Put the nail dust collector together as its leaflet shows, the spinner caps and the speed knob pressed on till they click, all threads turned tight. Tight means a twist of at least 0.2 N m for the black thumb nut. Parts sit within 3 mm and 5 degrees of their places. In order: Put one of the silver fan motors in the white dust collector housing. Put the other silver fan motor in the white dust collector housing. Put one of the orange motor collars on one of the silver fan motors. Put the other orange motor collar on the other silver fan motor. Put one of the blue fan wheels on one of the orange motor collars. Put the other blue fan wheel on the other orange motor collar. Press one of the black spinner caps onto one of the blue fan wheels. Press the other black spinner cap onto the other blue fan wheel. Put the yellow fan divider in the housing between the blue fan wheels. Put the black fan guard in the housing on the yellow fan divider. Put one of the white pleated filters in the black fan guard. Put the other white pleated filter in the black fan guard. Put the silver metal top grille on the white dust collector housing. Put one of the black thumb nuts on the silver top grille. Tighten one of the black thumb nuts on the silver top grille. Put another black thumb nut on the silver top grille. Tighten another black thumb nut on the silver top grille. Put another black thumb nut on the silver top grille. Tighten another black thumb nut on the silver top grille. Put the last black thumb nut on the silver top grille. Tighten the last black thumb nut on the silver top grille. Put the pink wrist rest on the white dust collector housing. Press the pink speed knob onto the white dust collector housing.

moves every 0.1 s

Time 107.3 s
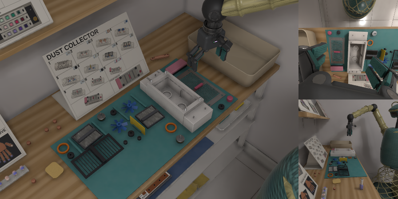C549 R552713478500600500411500455112e661615450

hold
R500498500
R500493500e500494500
R500487499e500486500
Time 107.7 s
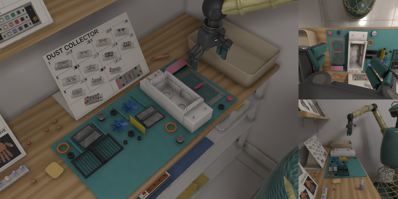C549 R552711479500600499411500455112e661614449

R499481499e500480500
R499477499e500478499
R500474500e501478499
R500476500e501479499
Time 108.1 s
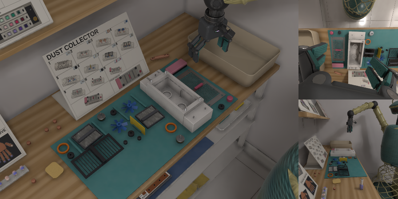C549 R552701478500600500411500455112e662605449

R500478500e500480500
R500480500e500480500
R500479500e500479500
R500479499e500479500
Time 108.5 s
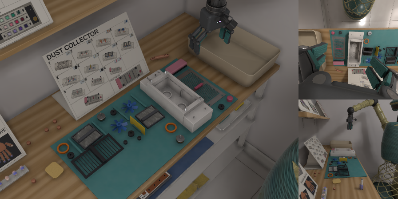C549 R552692479500600499411500455112e662596449

R500479499e500479500
R500480500e500479500
R500479500e500479500
R500479500e500479500
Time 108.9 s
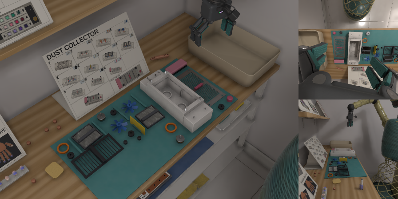C549 R552684478500600499411500455112e662587449

R500479500e500479500
R499480500e499479500
R499482499e499480501
R500486499e499481502
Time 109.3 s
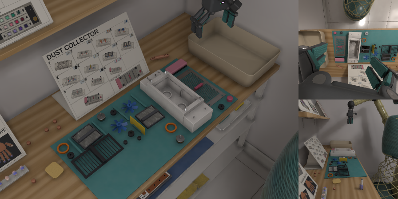C549 R552675478500600500411500455112e661578449

R500492500e499488502
hold
hold
hold
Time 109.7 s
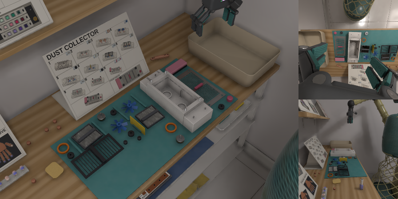C549 R552674479500600499411500455112e661575450

hold
R500499499
B501500504
B503500516
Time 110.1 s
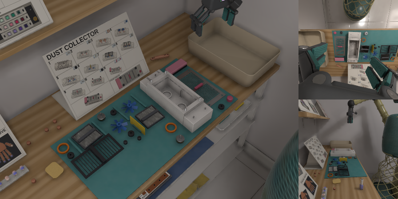C549 R551673478500600500411500454112e661575450

B507500533
R497500500 B510500549
R496501500 B512501559
B513501565
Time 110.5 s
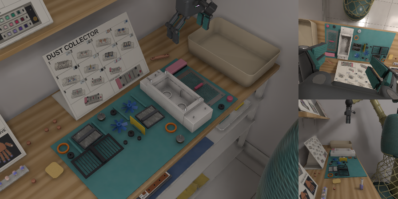C549 R527674469500600499419500441112e643575457

B513501565
R500499499 B512501560
B511501550
B508500535
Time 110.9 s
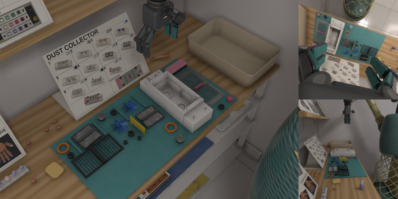C549 R504674455501600500430500429112e619575463

R502499500 B504500518
hold
R503499501
hold
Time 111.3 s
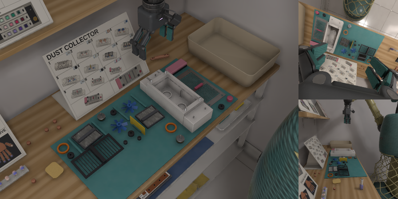C549 R502673453500600500431500427112e615575463

hold
hold
hold
hold
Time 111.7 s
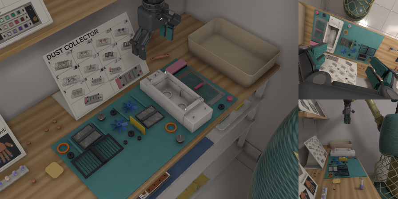C549 R502673454500600500431500427112e615575464

hold
R504513497500502500460
R509528494500505500460
R513540491500509500460e495499496
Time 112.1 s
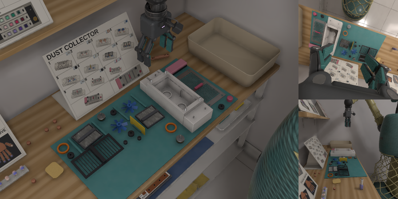C549 R504679452500600500429500430089e614574463

R515546490500511500460e492499495
R516550489500513500479e488499492
R517551489500515500500e485498489
R517551489500515500500e481499486
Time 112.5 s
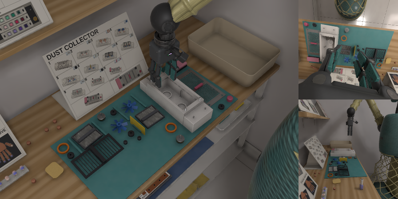C549 R512704447501600499415500447048e609574459

R517551489500516500500e477499485
R517551489500516500500e473501483
R516550489500516501500e469502481
R516551489501516501500e465505479
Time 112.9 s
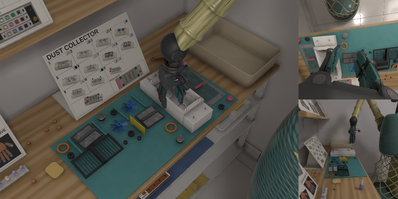C549 R519726443500600500405500470048e597575452

R517551489501516500500
R517551489500515500500
R515550489500514500500
R514549491500513500500
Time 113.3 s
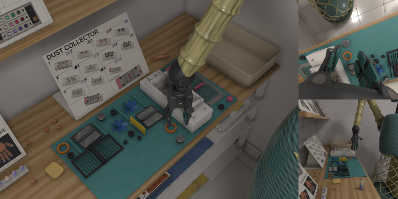C549 R526748438501600500400501492048e578580442

R512545492500511500500
R509536494500507501500
R506525496500504501500
R503513499
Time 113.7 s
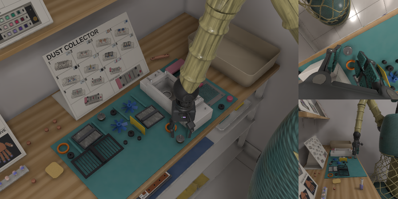C549 R530763436500600500400500502048e564588436

R501504499500501500500
hold
hold
hold
hold
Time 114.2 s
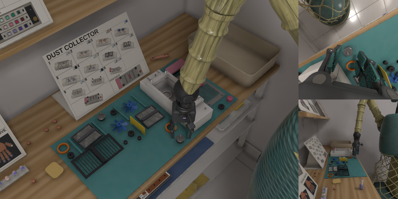C549 R530763436500600500400500502048e563589436

R500508500
R500516500
R500520500
R500519501
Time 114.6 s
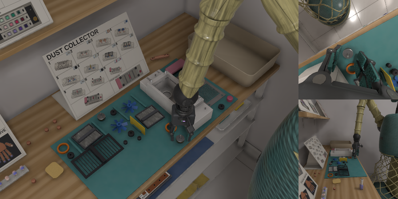C549 R530769436500600500400500502048e558593435

R500514500
R500510500
R500505500
hold
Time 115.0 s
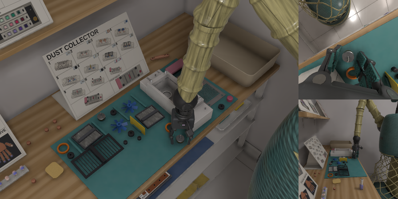C549 R530773436500600500400500502049e554597435

hold
R500500500500500500460
R500500500500500500460
R500500500500500500460
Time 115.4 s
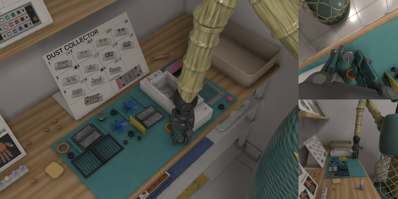C549 R530773436500600500400500502032e553597435

R500499500500500500490
R500499500500500500490
R500500500500500500490
hold
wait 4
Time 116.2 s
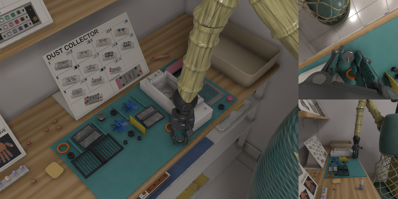C549 R530773436500600500400500502032e553597435

R500488499
R500475499e522480504
R501463500e532472506
R501459501e538470507
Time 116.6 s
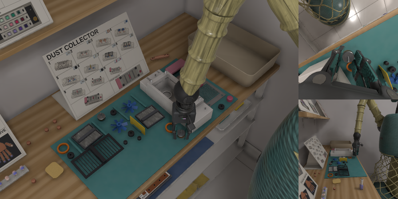C549 R530762436500600500400500502031e561590436

R501462503500503500500e536474507
R501470507500506500500e530481508
R501479519500511500500e524488512
R502486529500516499500e519494515
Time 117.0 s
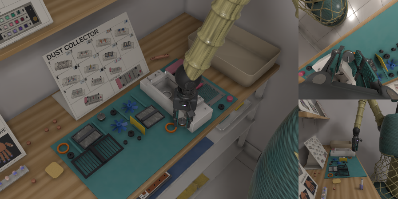C549 R530750442500600500401500515032e575581439

R503492534499518499500e514498515
R504496533500519500500e509500512
R504498532501519500500e506501510
R503498531501519500500e504501508
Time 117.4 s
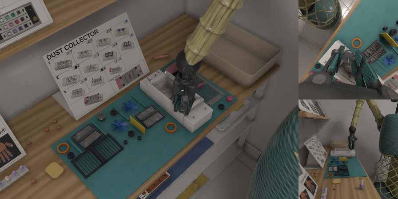C549 R532748456500600500409500542032e580580446

R503499532500519500500e503502509
R503500532500519500500e503503509
R503502534501519500500e502505511
R504505534501518500500e499507512
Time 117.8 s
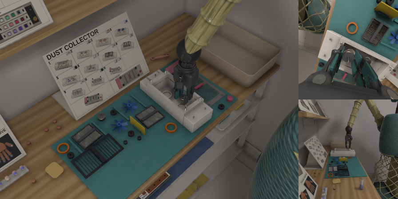C549 R533749471500600500425500566032e582582451

R503511527500514500500
R502519517500510500500
R500529508501506500500
R500535502
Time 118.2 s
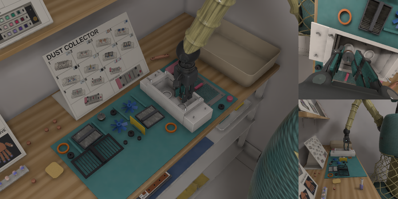C549 R534759477500600500434501575032e577588457

R499533500
R500526500
R500515500
R500505499
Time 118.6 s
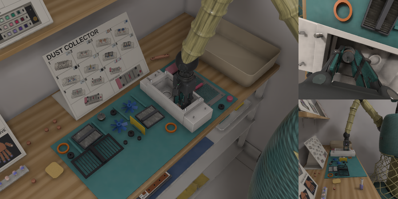C549 R534769478500600500434500575032e569596459

R500500499
hold
hold
hold
R500500499
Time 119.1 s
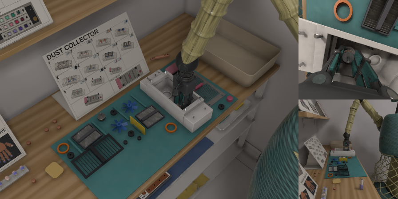C549 R534769477500600500434500575031e568597459

R499502499
R499504499
R500505500
R500505500
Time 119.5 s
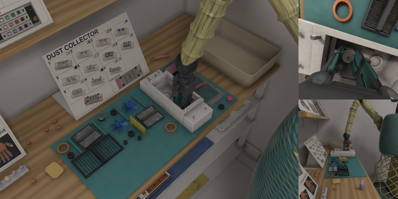C549 R534771477500600500434500575031e567598460

R500505499
R500505500
R500504500
hold
hold
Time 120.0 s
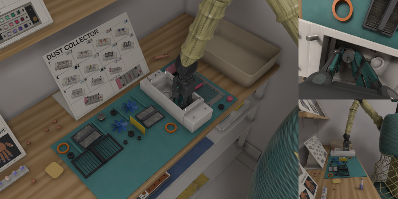C549 R534772477500600500434500575031e566599460

R500501500500500500517
R500500500
R500499500
R500496500
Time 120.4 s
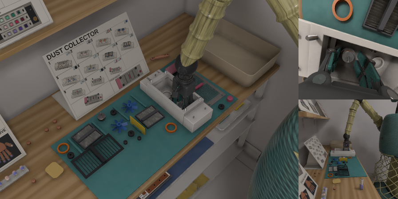C549 R534772477500600500434501575049e566599460

R500484499
R500471499e520478493
R501462500e527473491
R500460500e527472489
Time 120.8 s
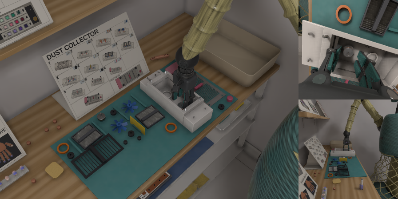C549 R534761477500600500434500575049e574591457

R494466499e520478489
R487476497e511487490
R475486496e497497491
R462493494e485505491
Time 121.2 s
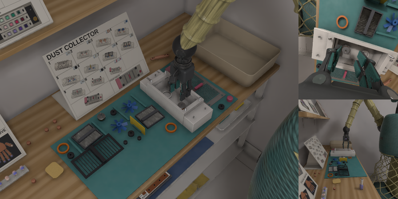C549 R528750476500600500434500575049e578585453

R452500492e476512492
R447505491e471517492
R446506491e470519492
R445506491e470520492
